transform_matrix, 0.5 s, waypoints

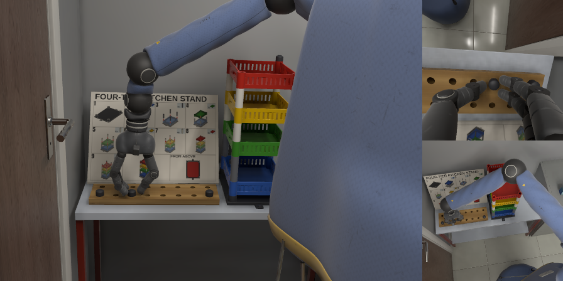R 778 199 46, 2 6 -100, 40 91 6, 24, tips 0 -24 176, 15 23 178, -15 22 178. Camera -477 667 641, 82 -47 -31, -48 -87 5
matrix: -0.916 0.400 0.017 0.778 0.400 0.915 0.057 0.199 0.007 0.059 -0.998 0.046; gripper: 0.024; thumb: 0.000 -0.024 0.176; index: 0.015 0.023 0.178; middle: -0.015 0.022 0.178

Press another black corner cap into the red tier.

matrix: -0.916 0.400 0.019 0.778 0.401 0.914 0.057 0.199 0.006 0.060 -0.998 0.041; gripper: 0.009; thumb: 0.000 -0.016 0.176; index: 0.015 0.013 0.177; middle: -0.015 0.014 0.178
